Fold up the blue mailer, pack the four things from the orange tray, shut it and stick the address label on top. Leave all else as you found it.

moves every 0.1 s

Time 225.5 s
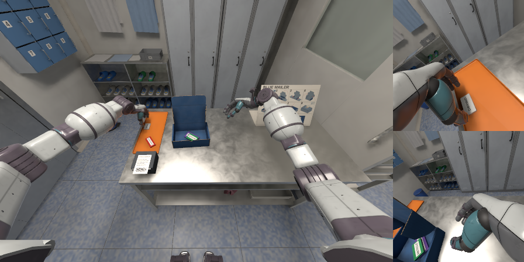C547 R555640415431568477494526596047t521524653i530591655m506591654e607616291 L407661426500600501497501400073t521489653i530395655m505396654e362586295 E500548

hold
hold
hold
L499512501499500500500m501499500
L499523501
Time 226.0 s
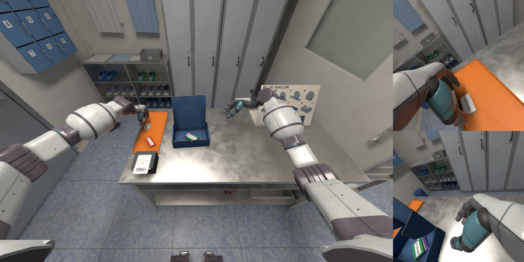C547 R555640416431568477494526596047t521524653i530591655m506591654e607616291 L407662427500600500497500400073t521489653i530395655m506395654e363587295 E500548

L500528500m500499500
L500522501
L500516501
L499512500500500500500
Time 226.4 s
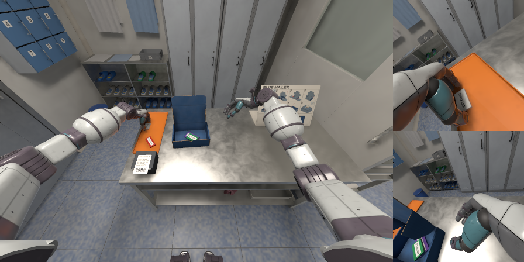C547 R555640415431568477494526596047t521524653i530591655m506591654e607616291 L407672427500600500497500400074t521489653i530395655m506395654e366591295 E500548

L500507499
hold
Li500499500
L500503500
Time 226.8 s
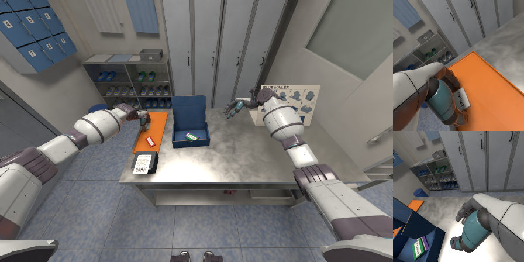C547 R555640416430568477494526596047t521524653i530591655m506591654e607616292 L407674427500600500497500400074t521489653i530395655m506395654e366592296 E500548

Lt501498500i500502500m500502500
Lt501494500i500505500m500505500
Lt501491500i500509500m500508500
Lt500488500i500512500m500510500
Lt500489500i500512500m500511500
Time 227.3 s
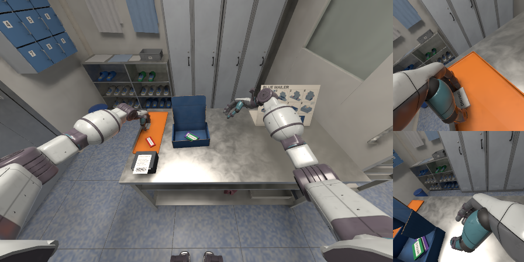C547 R554640416430568477494526596047t521524653i530591655m506591654e607616292 L407674427500600500497500400058t521482653i530403655m506404654e366592296 E500548

Lt500490500i500512500m500511500
Lt500499500i500501500m500499500
Lt501492499i500503499m500500499
Lt501485498i500507499m500502499
Lt501483498i500509499m500505499
Lt501483498i500512499m501507499
Li499512498
Lt501483498m500507499
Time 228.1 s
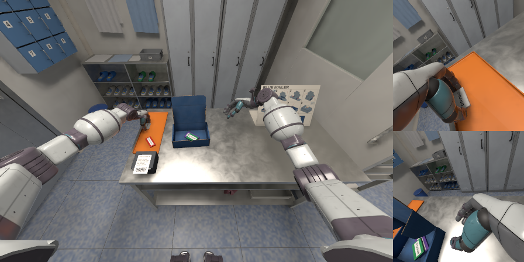C547 R554640416430568477494526596047t521524653i530591655m506591654e607616291 L407674427500600500497500400054t521480653i530406655m506406655e366592296 E500548

hold
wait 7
L500499500
L500495500
L500487500
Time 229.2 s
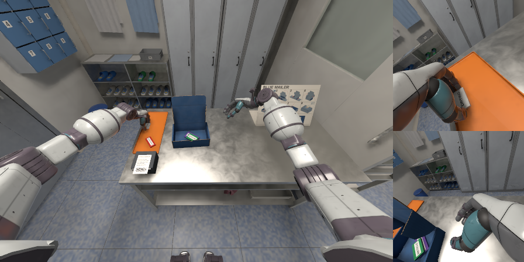C547 R555640415431568477494526596047t521524653i530591655m506591654e607616291 L407672426500600499497499400054t521480653i529406655m505406655e366592295 E500548

L500480500e493489500
L500473500t501486498i500510499m501507499
L500471500t500492498i500507499m500507499
L500480500t499507502i501495502m500499501
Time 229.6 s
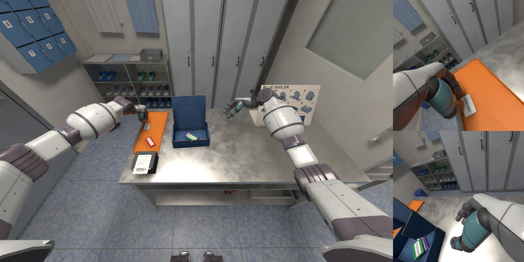C547 R555639415430568477494526596047t521524653i530591655m506591654e607616291 L407661427500600500497500400021t523460651i529421653m506416653e363587295 E500548

Lt499507502i501496502m500500501
Lt499505502i500497501
Lt500502500i500499500m500499500
Lt500501500i500501500m500501500
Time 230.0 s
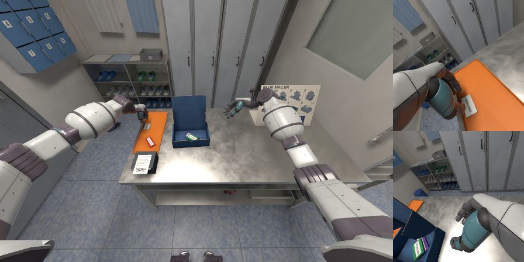C547 R555640415431568477494526596047t521524653i530591655m506591654e607616291 L407660426500600500497500400032t522468653i530415654m506414654e363586295 E500548

Lm500502500
R500500500 L500500500t500503500i500498500m500499500
L500503500t500506500i500494500m500495500
L500508500t500509500i500491500m500491500
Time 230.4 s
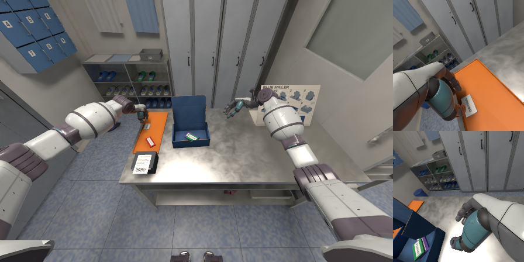C547 R555639416431568477494526596047t521524653i530591655m506591654e607616291 L407661427500600500497500400040t521472653i530412654m506412654e363586295 E500548

L500512499t500510500i500490500m500490500
L500512499500501500500t500511500i500489500m500489500
L500511499t500511500i500489500m500489500
L501511499t500510500i500491500m500491500
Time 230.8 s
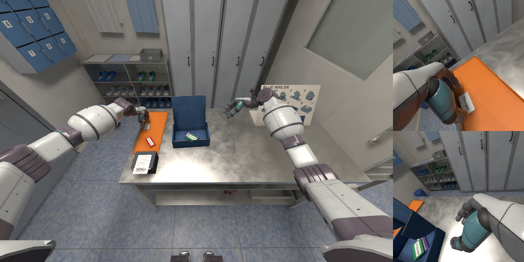C547 R554639415431568477494526596047t521524653i530591655m506591654e607616291 L406666426500600499496499400066t521485653i530398655m506398654e364588295 E500548

L501512499
L500511499
L500510499i500499500
L500508500
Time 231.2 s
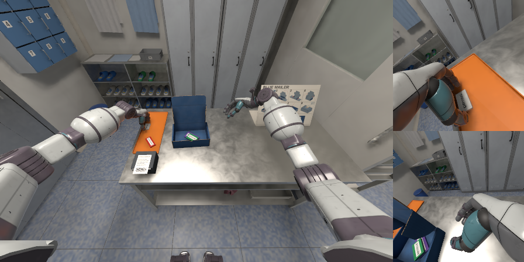C547 R554639415431568477494526596047t521524653i530591655m506591654e607616291 L407670426500600499496499400074t521490653i530395655m506395654e365590295 E500548

L500507500
L500506500501500500500
L500505499
L500505499
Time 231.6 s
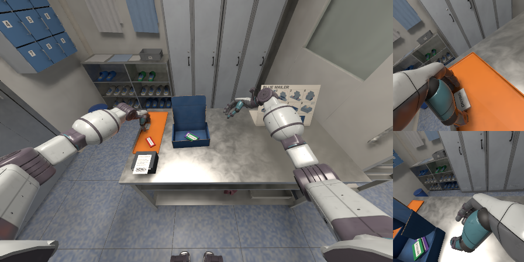C547 R555640415431568477494526596047t521524653i530591655m506591654e607616291 L407673426500600500496500400075t521490653i530395655m506395654e365591295 E500548

L499504500
L500504500
L500503500
hold
hold
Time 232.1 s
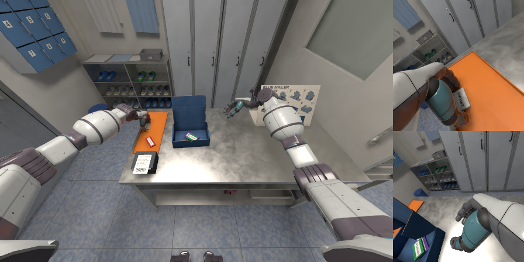C547 R554640416430568477494526596047t521524653i530591655m506591654e607616292 L407674426500600500496500400075t521490653i530395655m506395654e366592295 E500548

Lt500496500i500503500m500502500
Lt500492500i500506500m500506500
L500502500t500489500i500510500m500509500
Lt500487500i500511500m500511500
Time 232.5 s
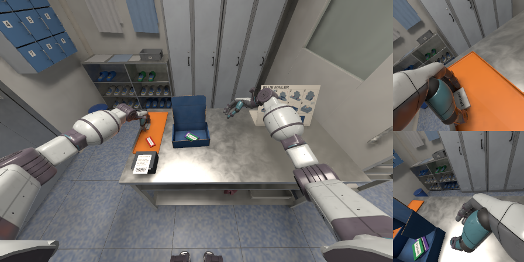C547 R554640416430568477494526596047t521524653i530591655m506591654e607616292 L407674426500600500496500400062t521484653i530402655m506402654e366592295 E500548

Lt500489500i500512500m500511500
Lt500495500i500512500m500511500
Lt501497500i500501500m500499500
Lt501489499i500504499m500500499
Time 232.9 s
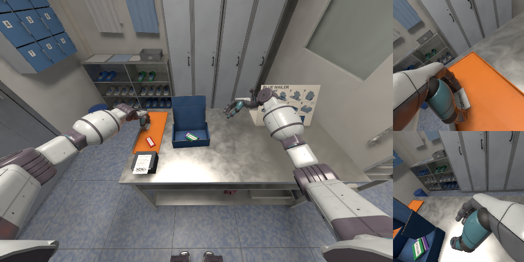C547 R554640415430568477494526596047t521524653i530591655m506591654e607616291 L407673426500600500496500400056t521483653i530407655m506406655e366592295 E500548

Lt502481497i500506498m500501498
L500503500t501482498m500503499
Lt501482498i500512498m500507499
hold
hold
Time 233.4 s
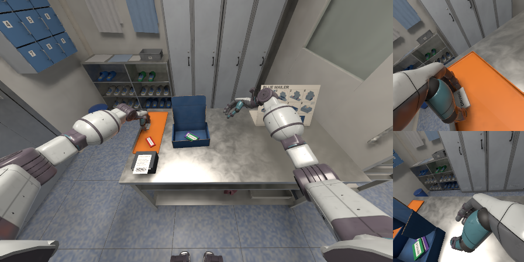C547 R554640416430568477494526596047t521524653i530591655m506591654e607616292 L406674426500600500496500400054t521481653i530406654m506406654e366592295 E500548

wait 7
L500502500
L500498500
L500493500
L500486501
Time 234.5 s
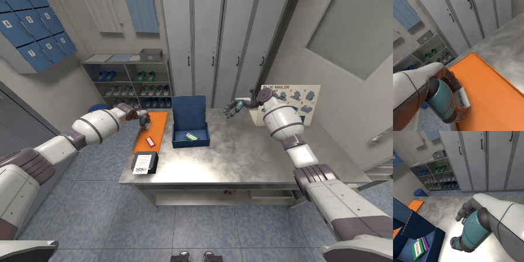C547 R554639415431568477494526596047t521524653i530591655m506591654e607616291 L407672426500600500496500400054t521481653i530406654m506406655e365591294 E500548

L500479500
L500472500e492486500
L501472500t501489498i499508499m500506499
L500483500t499508502i500495502m500498501
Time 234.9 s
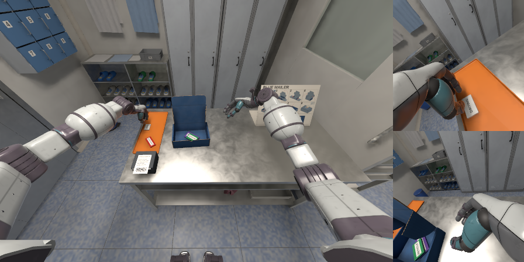C547 R555639416430568477494526596047t521524653i530591655m506591654e607616292 L407660426500600501496501400024t522462651i530420653m506414653e362587295 E500548

L500497499t499506502i500497502m500501501
Li500496501m500498501
Lt501495499i500504499m500502499
Lt500500501i500501500m500501500
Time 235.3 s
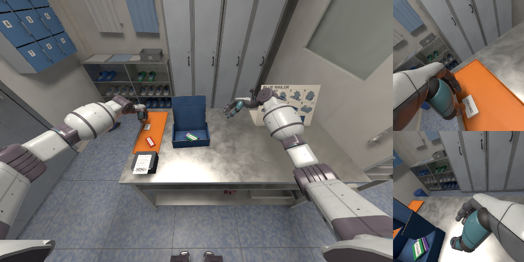C547 R555639416431568477494526596047t521524653i530591655m506591654e607616291 L407660426500600500496500400031t522466652i530417654m506413654e362586294 E500548

Lt500501500i500499500m500500501
R500500500 Lt500496499i500502500m500501500
L501506500t500498500i500501500m500502500
L502513499t500497501i500503501m500505500
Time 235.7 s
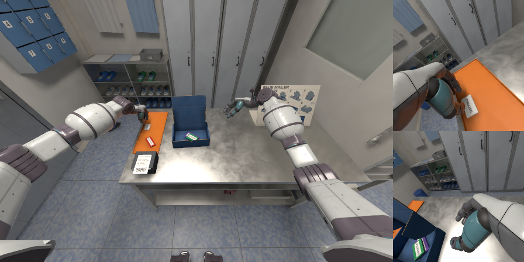C547 R555639416431568477494526596047t521524653i530591655m506591654e607616292 L407662426500600500496500400029t522465653i530417654m506414654e362587295 E500548

L502518498t500499501i500503501
L502517498t500497500i500504500m500505500
L503516498500501500500t500497500i500504500m500505500
L503516498t500496499i500504499m500501500
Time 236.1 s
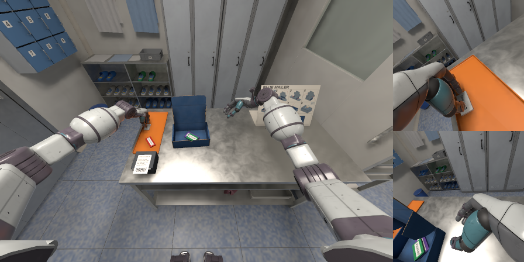C547 R554639416431568477494526596047t521524653i530591655m506591654e607616292 L408669425500600500495500400021t522462653i530422655m506421654e364590294 E500548

L502511499t501485496i500511497m500504498
Lt500499500i500501500m500502500
L500500500t500496499i500503499m500503499
Lt499507502i500495501m500500501
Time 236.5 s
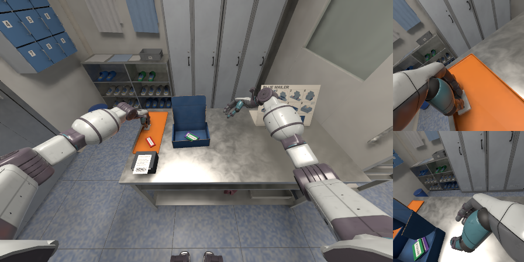C547 R555639416431568477494526596047t521524653i530591655m506591654e607616292 L408671425500600500495500400011t522456652i530427653m506423654e365591294 E500548

hold
Li500496501
R500500500 L500499500t500503501
L499499500
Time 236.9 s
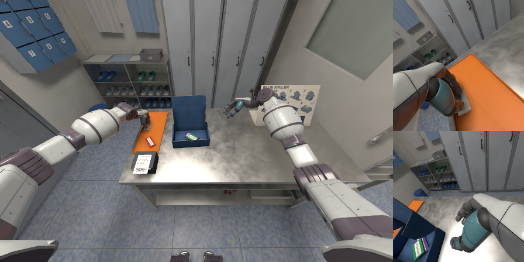C547 R554639416430568477494526596047t521524653i530591655m506591654e607616291 L408671425500600500495500400018t521461653i530423654m506422654e365591294 E500548

L499499500
hold
hold
L500500500
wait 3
L500501500
hold
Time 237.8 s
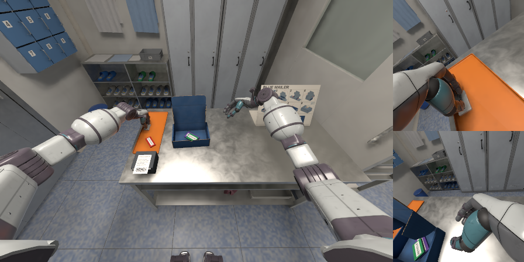C547 R555639416431568477494526596047t521524653i530591655m506591654e607616292 L408671425500600500495500400019t521462654i530423654m506422654e364591294 E500548

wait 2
L500501500
L500501500500499500500
L503501500500495500500
L506501500500490500500
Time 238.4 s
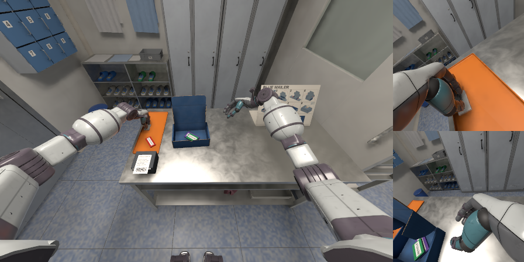C547 R555639416431568477494526596047t521524653i530591655m506591654e607616292 L409671425500600500500500400019t521462654i530423654m506422654e365591294 E500548

L507501500500488500500
L507501500500488500500t500499499
L508501500500488500500
L508501500500488501500
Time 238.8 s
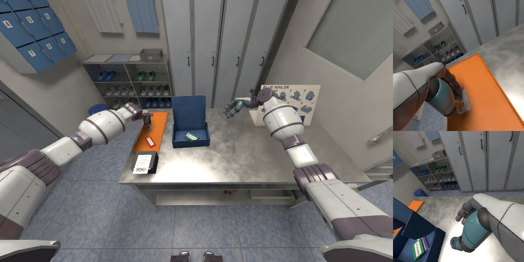C547 R554639416431568477494526596047t521524653i530591655m506591654e607616292 L412671425501600500518500402017t521461653i530423654m506422654e368594295 E500548

L507501500500488501500
L507500500500488500500t501501500
L508500500500488500500t501497500i500502500m500501500
L507501500500489501500t501494499i500504499m500503499e509503507
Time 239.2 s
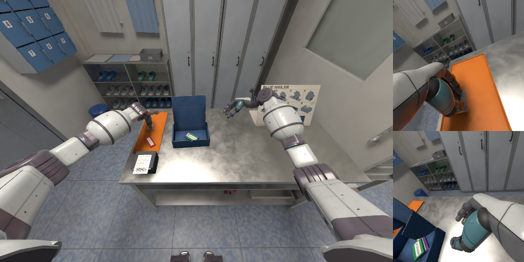C547 R555639416431568477494526596047t521524653i530591655m506591654e607616292 L415671425501600500535500406016t522459653i530424654m506423654e371597297 E500548

L505500500500493501500t501491498i500506498
Lt500494499i500504499
Lt499506502i500496502m500498501
Lt499508502i500495502
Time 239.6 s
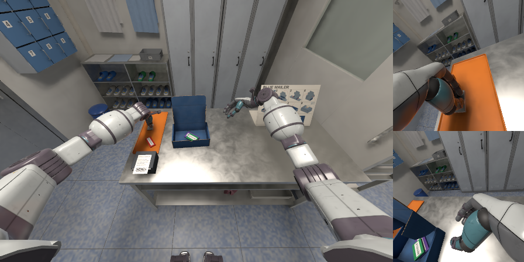C547 R555639416431568477494526596047t521524653i530591655m506591654e607616291 L416671425500600500539500408011t522457653i530425654m506424654e373597298 E500548

L499499500500501500500t499508502i500495501m500497501
L500492500500507500500t500508500i500494500m500495500
L500485500500515501500t500509500i500492500m500492500
L499487500500524501500t500510500i500490500m500490500
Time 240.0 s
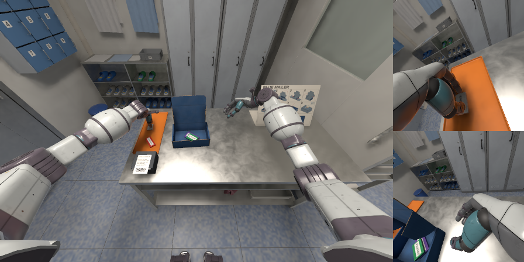C547 R554639416430568477494526596047t521524653i530591655m506591654e607616291 L416667425499600500525501403029t521467653i530417655m506417654e370595297 E500548

L498495500500531501500t500511500i500489500m500489500
L498499500501534500500m500493500
L499498500501534500500t500504500i500496500e488482499
L499499500501532500500e491480504
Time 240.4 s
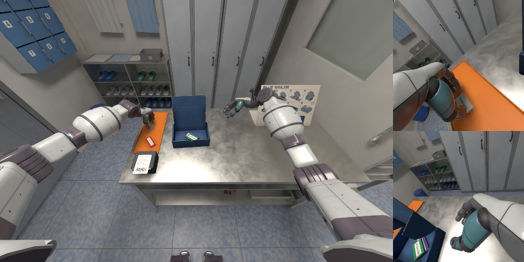C547 R555639416431568477494526596047t521524653i530591655m506591654e607616292 L416666425497600502476501403047t521476653i530408655m506408655e365589296 E500548

L498498501501530500500
L498500500500528500500
L499500501500528500500
L499499501500529500500
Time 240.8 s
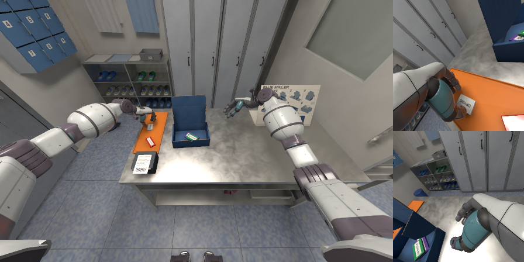C547 R555639416431568477494526596047t521524653i530591655m506591654e607616292 L415666425497600504438501422047t521476653i530408655m506408655e365586298 E500548

L499500500500531500500
L499500500500532500500
L500500500500533501500
L500500500500534501500
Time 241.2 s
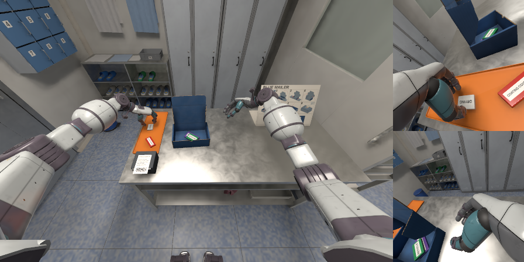C547 R555639416431568477494526596047t521524653i530591655m506591654e607616291 L414666425498600507409501459047t521476653i530408655m506408655e373588305 E500548

L500499500500534501500
L500500500499531501500
L500500500499519501500
hold
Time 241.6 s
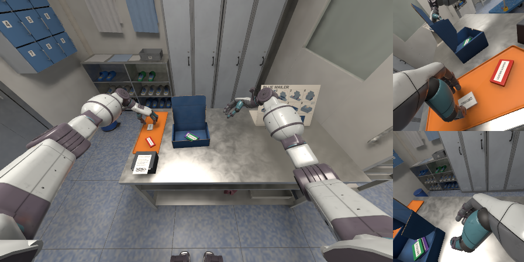C547 R554640416431568477494526596047t521524653i530591655m506591654e607616291 L414665425500600508400501494047t521476653i530408655m506408655e386586315 E500548

hold
hold
hold
hold
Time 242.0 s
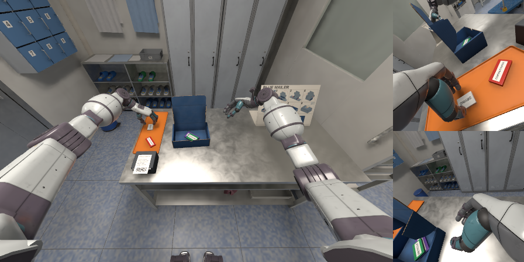C547 R555639416431568477494526596047t521524653i530591655m506591654e607616292 L414665425500600507400500494047t521476653i530408655m506408655e387586316 E500548

L501500501
L501500501
hold
hold
hold
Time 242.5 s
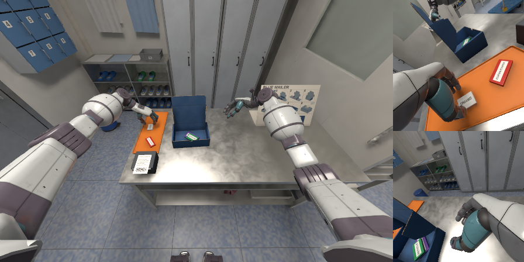C547 R555639416431568477494526596047t521524653i530591655m506591654e607616292 L414665425500600507400500494047t521476653i530408655m506408655e388586316 E500548

Lt500502500i500497500m500501499
Lt500510502i498487502m500515491
Lt500524501i495475501m501530472
Lt500532499i493469498m502534450
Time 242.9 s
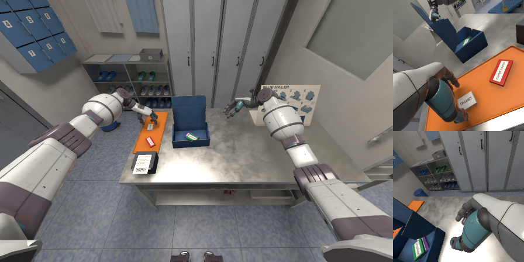C547 R554639416430568477494526596047t521524653i530591655m506591654e607616291 L414665425500600507400500494061t521492655i526389656m506433635e388586316 E500548

Lt501527497i494479497m503521454
Li497487497m501507473
Lm500500488
Lt500502499m500500494
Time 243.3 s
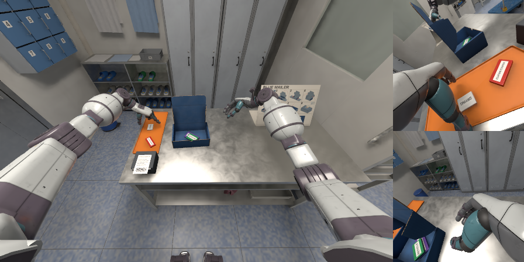C547 R555639416431568477494526596047t521524653i530591655m506591654e607616291 L414665425500600507400500494084t522513652i522370653m508446595e388586316 E500548

Lt500498501
Lt500492501i500504501
L500501500t499489501i499507502
Lt499488501i499509502
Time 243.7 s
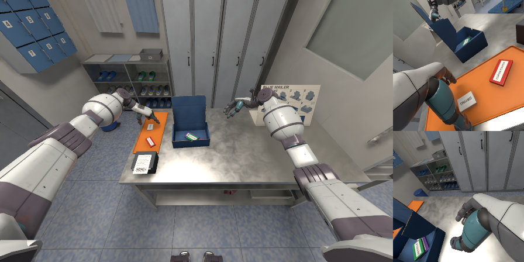C547 R555639416431568477494526596047t521524653i530591655m506591654e607616291 L414666425500600507400500494072t521504653i522375654m508446593e388586316 E500548

L500501499t500489500i500510501
L500501499t500490500i500511500
Lt500489500i500510500
L500501500t500491496i500509499
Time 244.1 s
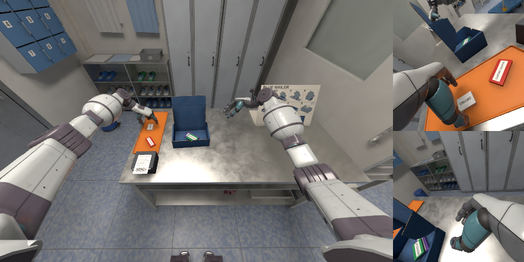C547 R555639416431568477494526596047t521524653i530591655m506591654e607616291 L414666425500600507400500494052t521491653i521389655m508446593e388586316 E500548

L500501500t501489489i500510497
L500502500t502490485i500510491
Lt502493487i502510487
L500501500t502495490i503509484
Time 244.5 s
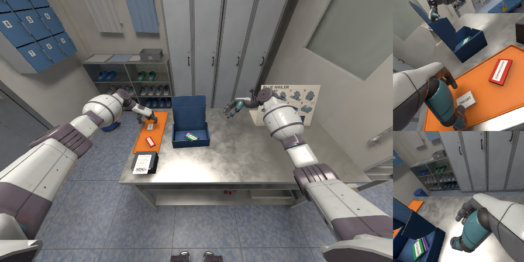C547 R555639416431568477494526596047t521524653i530591655m506591654e607616291 L414667425500600507400500494032t524478638i523404643m508446593e388586316 E500548

L500501500t501494494i501503498
Lt501490495i499503506m500500497
L500501500t500499499i501501496m500499500
L500501500t499502502i500502497
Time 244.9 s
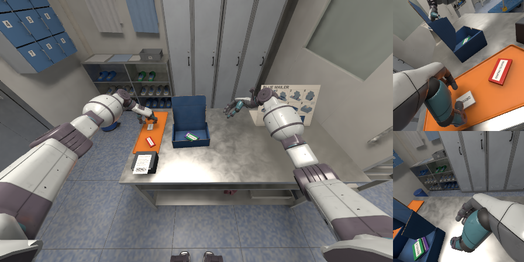C547 R555639416431568477494526596047t521524653i530591655m506591654e607616291 L414667425500600507400500494024t525472633i524409640m508446592e388586316 E500548

Lt500495500i502510493m500500498
L500502499t500502500i500498498m500500501
Lt500501499i500498497
L499501500500501500500t500501500i500499498
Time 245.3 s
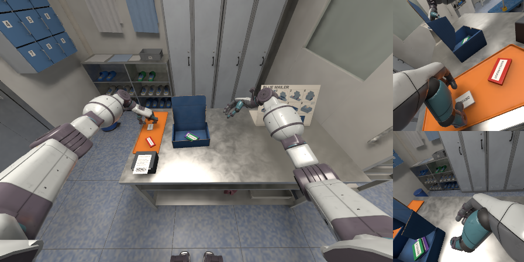C547 R555639416431568477494526596047t521524653i530591655m506591654e607616291 L414668424500600507400500494025t524473633i524409636m508445593e388587316 E500548

Lt500502500i500500499
Li500500499
hold
hold
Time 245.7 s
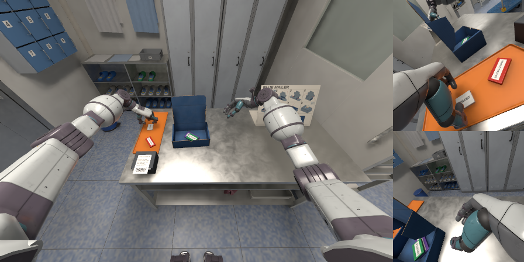C547 R555639416431568477494526596047t521524653i530591655m506591654e607616291 L414667425500600507400500494026t524474633i525409635m508445593e389586317 E500548

L500510499
L499525499500499500500e512505504
L500532499
L500524500
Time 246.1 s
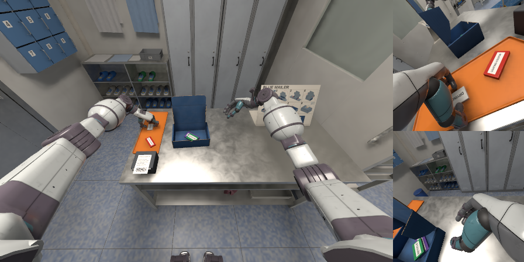C547 R554640415431568477494526596047t521524653i530591655m506591654e607616291 L414677424500600507400501494026t524474633i525409635m508445593e394588318 E500548

L500513500
hold
L499505499
Li500499501
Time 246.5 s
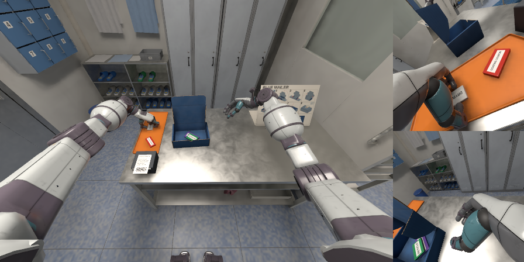C547 R554640416430568477494526596047t521524653i530591655m506591654e607616292 L414678425500600507400500493026t524474633i525410634m508445593e396589320 E500548

hold
Lt500496500i500503501
L499503499t500495500i500504501
hold
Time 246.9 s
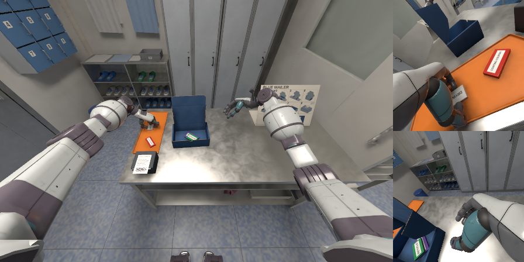C547 R554640416430568477494526596047t521524653i530591655m506591654e607616292 L414678425500600507400500494022t524471633i525412634m508445593e396589319 E500548

L498503500t500496500i500504501
Lt500501500i500500501
Lt500499499i500502500m500500498
Lt501497498i501504499m500501496
Lt501496499i501505499
